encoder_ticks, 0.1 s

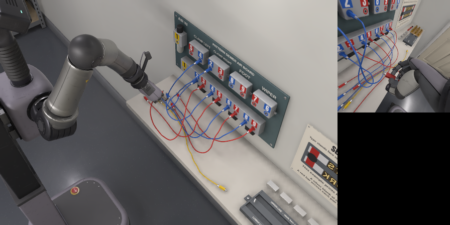R joints 158 12 16 130 96 42 -5, 452 -156 213, 41 27 -87, 10 -96 -25, 1, tips 14 28 90, 18 46 91, 6 37 53, -9 36 47. Torso joints 775. Base. Camera -62 -953 1269, 36 52 -77, 80 -60 -4
3841,2188,2232,3531,3145,2522,1993,1,14,28,90,18,46,91,6,37,53,-9,36,47,775,0,0,2048

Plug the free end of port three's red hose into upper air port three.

3843,2220,2239,3454,3291,2616,1921,0,15,38,85,17,36,86,6,37,53,-9,36,47,775,0,0,2048
